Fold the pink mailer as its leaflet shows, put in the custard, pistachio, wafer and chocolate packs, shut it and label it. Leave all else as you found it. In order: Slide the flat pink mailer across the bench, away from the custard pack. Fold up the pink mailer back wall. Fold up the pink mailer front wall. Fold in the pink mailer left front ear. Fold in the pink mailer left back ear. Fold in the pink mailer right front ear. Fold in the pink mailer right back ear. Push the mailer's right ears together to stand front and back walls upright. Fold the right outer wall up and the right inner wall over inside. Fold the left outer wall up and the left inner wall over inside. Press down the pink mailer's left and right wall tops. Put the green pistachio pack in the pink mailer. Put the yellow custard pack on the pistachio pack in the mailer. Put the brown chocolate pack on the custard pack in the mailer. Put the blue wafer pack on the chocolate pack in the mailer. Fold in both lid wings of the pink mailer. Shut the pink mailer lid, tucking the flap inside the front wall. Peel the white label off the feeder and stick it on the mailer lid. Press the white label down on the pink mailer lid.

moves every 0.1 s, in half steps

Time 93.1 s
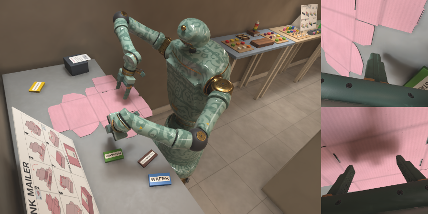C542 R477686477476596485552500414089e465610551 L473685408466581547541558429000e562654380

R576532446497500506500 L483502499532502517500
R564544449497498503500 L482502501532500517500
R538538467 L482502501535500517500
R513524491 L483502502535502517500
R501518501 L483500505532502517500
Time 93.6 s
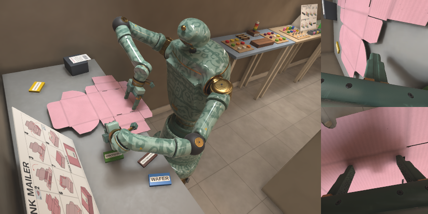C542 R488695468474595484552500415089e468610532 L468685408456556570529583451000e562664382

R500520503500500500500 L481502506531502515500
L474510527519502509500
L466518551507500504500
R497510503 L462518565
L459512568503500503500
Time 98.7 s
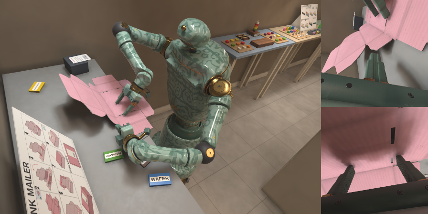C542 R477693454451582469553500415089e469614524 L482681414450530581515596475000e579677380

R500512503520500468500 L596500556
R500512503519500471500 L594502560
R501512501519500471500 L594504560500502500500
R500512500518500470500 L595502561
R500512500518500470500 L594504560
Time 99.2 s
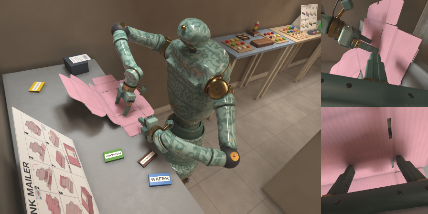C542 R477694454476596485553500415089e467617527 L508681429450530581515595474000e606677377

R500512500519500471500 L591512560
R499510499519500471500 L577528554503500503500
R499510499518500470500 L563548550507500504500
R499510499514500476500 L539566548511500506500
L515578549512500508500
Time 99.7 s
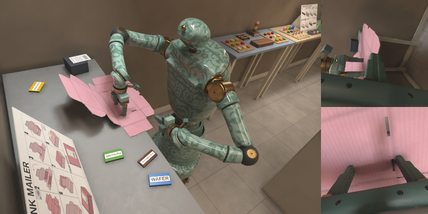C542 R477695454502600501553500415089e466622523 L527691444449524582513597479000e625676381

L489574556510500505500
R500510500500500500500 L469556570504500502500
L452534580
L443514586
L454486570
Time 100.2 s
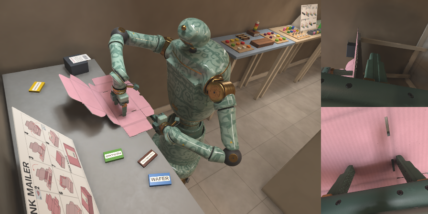C542 R477695454502600501553500415089e466622523 L518703464448519583510598484000e614694391

L479450533
L493430504
L492426494500498500500
L481428488500490500500
L467434479500478500500
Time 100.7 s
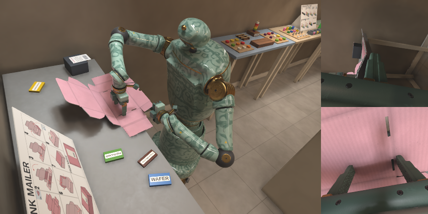C542 R477693454502600501553500415089e467621523 L514687467445520581511598483000e605690386

L453446470500474500500
L446462463499478499500
L448482464496488496500
L450498467492500494500
L460512474492506494500
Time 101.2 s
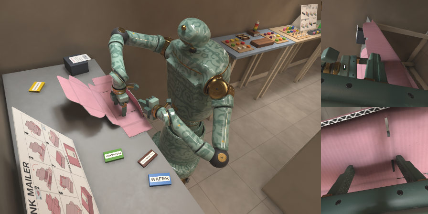C542 R477694454502600501553500415089e466622523 L501680459436525572517597481000e595686383

L468522478495508494500
L477522484496506496500
R499502499500500500500 L500500500500500500500
hold
hold
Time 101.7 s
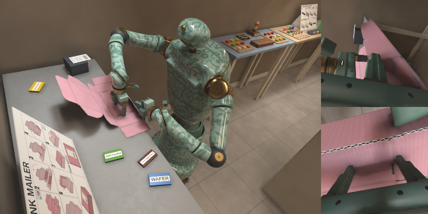C542 R477695454502600501553500415089e466622523 L498681457439528574518596479000e592685382

hold
hold
R501506501500502497500 L496506498
R501510501502504496500 L492508494500502500500
R501512501502504496500 L485514490499504499500
L481518488497506497500
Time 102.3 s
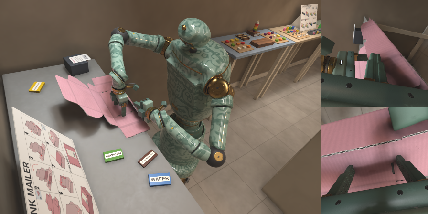C542 R477695454502600501552500415089e466622523 L497682456440528575517596478000e591685382

L486516491
L496506498
L515494510501494501500
L533486521503490503500
L548492529497494497500
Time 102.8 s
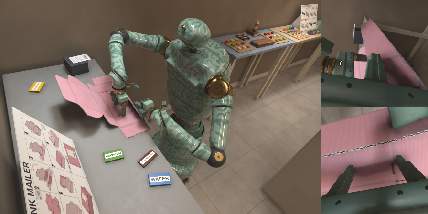C542 R477695454502600501552500415089e466622523 L499681457438527574517596479000e593685382

R501508501 L550500530488500490500
R501498501 L542512521484506485500
R498486507500504497508 L534522513485512487500
R489486532499502501500 L531528507485514490500
R478492561496500507509 L531526504483512488500
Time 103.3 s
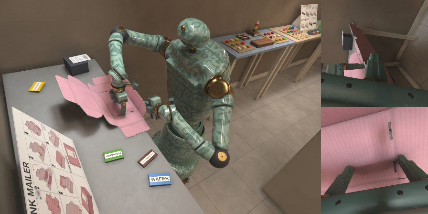C542 R475693457502600501551500414097e466620526 L510685462446543573525590466000e594680379

R472500575494500508500 L527524485482510487500
R470502577494502508507 L524522464478510485500
R470502574494500508500 L523520451477510484500
R472502570497500508500 L522518453478510485500
R484512545498500504500 L512512472486506491500
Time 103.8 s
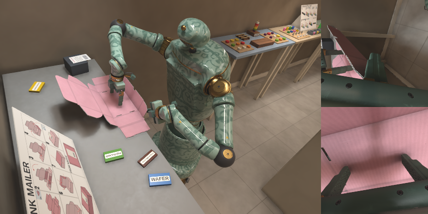C542 R468693477494600495551499414110e462620548 L516691453459562567532578446000e596671375

R494520517 L505504490
hold
R500514500
hold
hold
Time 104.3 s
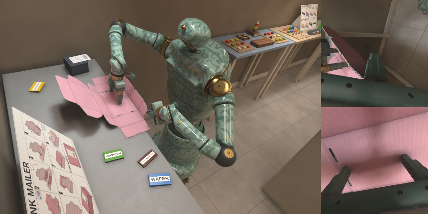C542 R467694479493600496551500414110e461620550 L517691451461565566533576444000e596670374

L474486481
L446474466499500499500
L435476471493502496500
L437484485489500494500
L436494502488498492500
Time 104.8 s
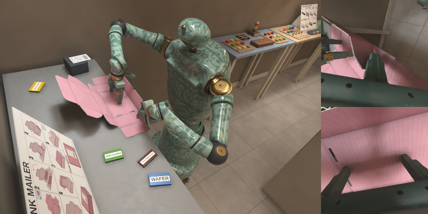C542 R467694479493600496551500414110e461620550 L504687446463569563534573441000e584667375

L439504516488500492500
L449502534490500495500
L462496547494498497500
L477496554e451504524
L489500556
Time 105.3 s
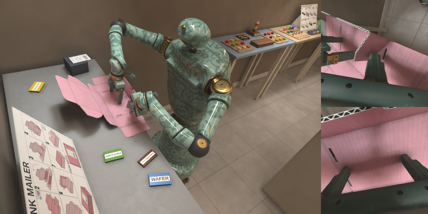C542 R467694479493600496551500414110e461620550 L492687455466575557538567436000e566665381

L501504554
L510508546
L513512534
L512510524
L508506514
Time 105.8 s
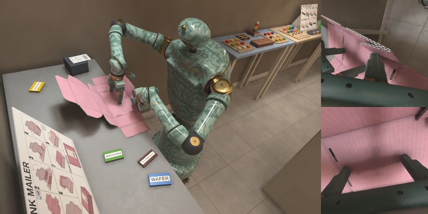C542 R467694479493600496551500414110e461620550 L495689466466574557538567436000e561667384

L501502501
L491490467
L485476432
L500476415501502501500
L513480411503502503500
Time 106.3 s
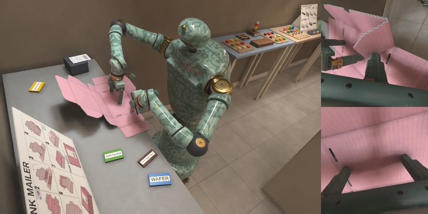C542 R467694479493600496551500414110e461620550 L494686455466574558537567436000e567664380

L509482410
L492480412
L475480414
L462480418
L447484426497498497500
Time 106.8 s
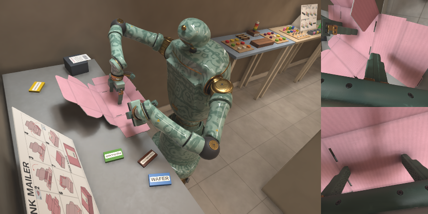C542 R467694479493600496551500414110e461620550 L490680431466573559537568437000e574660375

L437488433494498497500
L427492439493500496500
L421498445493500496500
L426506459492500497500
L433516475492498497500
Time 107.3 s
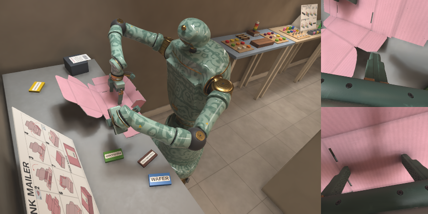C542 R467694479493600496551500414110e461620550 L472679415468577555539564433000e559654382

L445532499494498497500
L458548520
L475550529
L493544534
L530522532
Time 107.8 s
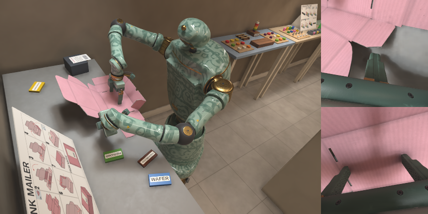C542 R467694479493600496551500414110e461620550 L463689419469579553540562432000e551658388

L564498531503498503500
L571480541504500504500
L559476557506502503500
L537480569506500500500
L516486573504500502500
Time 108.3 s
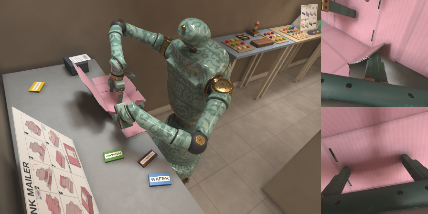C542 R467694479493600496551500414110e461620550 L478685432466576556539565435000e563661381

L492488565500502508500
L471490554497502514500e471514522
L457498542492500518500
L452508534488500519500
L454518527488500519500
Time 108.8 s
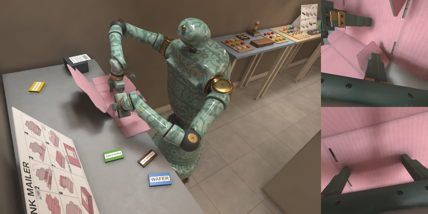C542 R467694479493600496551500414110e461620550 L471684445457574552530566431000e556664386

L460524516491500517500
L469524507492500512500
L479522503494500508500
L489514502
L501504499501500499500
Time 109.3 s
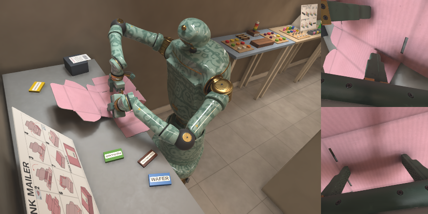C542 R467694479493600496551500414110e461620550 L464689448449572548523564427000e553668390

L529480490508500488500
R498510504499500499473 L556458475514500476500
R488490522496500496500 L567458457517500471500
R476472542492500491460 L565470450512500469500
R470464553484500485500 L565472467492500477500
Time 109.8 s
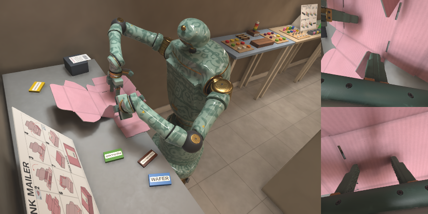C542 R464692483496600493551496414062e462621558 L476682440464575555536566434000e560661382

R469470561477500478478 L564468490474500489515
R469480564477500475500 L546468523473500495500
R466486567478500474478 L524470546479500495527
R467488564478500474500 L501476559487500495500
R469488567475500474483 L485482566490500495517
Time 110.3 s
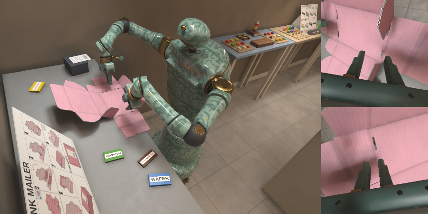C542 R456686500518594472547466418018e467630585 L486675446468587539540549423041e557647382

R483490567477500475500 L478490559485498490500
R500492568480500475500 L479498545475498485516
R523496569480502475500 L482504536470496482500
R543498569480504475500 L486508529468496480517
R557498567480504475500 L486512526468498480500
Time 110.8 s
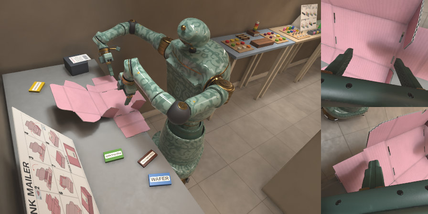C542 R458684519538579452534440428000e480638604 L480675458481597517548524415091e540633397

R563502559481502477500 L486516524470498482512
R561508536479502481500 L488532519472498485500
R556514508479502487500 L491550517479498489507e467512553
R551522472479502495500 L494574511
R543526449482502501500 L497586506
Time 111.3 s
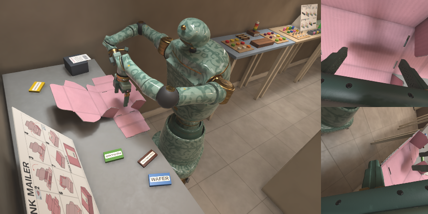C542 R473687525546562437523423441000e493643615 L477686463493600495551500414110e530632413

R525518463489500502500 L499568501500500500500
L501538501
L501516501
hold
hold
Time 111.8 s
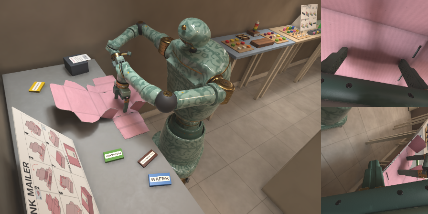C542 R477689520546559434524420445000e492643615 L477694463493600495551499414110e529637413

R499500499
hold
R497500497
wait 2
R500498500
hold
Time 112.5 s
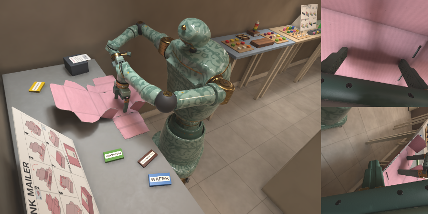C542 R476689520546559434524420445000e492643614 L477694463493600495551499414110e529637413

R496498496500500503500
R478496477501502513500
R460492458502504520500
R457484450508504517500
R462482448511502512500
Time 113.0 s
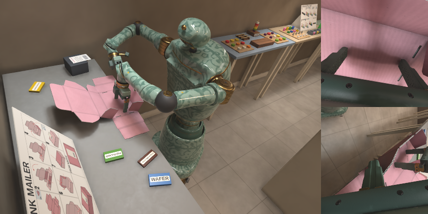C542 R470687513537566435531425442000e486642610 L477694463493600495551499414110e529637413

R473488438514500509500e445478447
R484498433512500508500e448474444
R502496438508500506500
R520494448504502504500
R536496456
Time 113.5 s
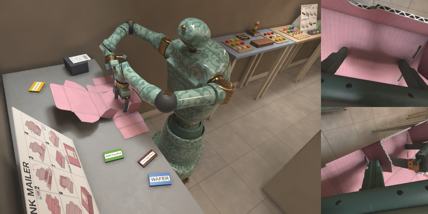C542 R468685497533574442536433435000e474637597 L477694463493600495551499414110e529637413

R544502465500500500500
R545510475
R542516486
R534518493
R526516498
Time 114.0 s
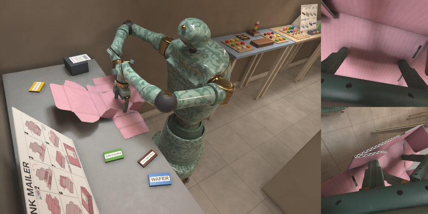C542 R479688491533574442536433435000e472637594 L477694463493600495551499414110e529637413

R513510499
R500502503
R468484510
R438468525
R428470546499500499500
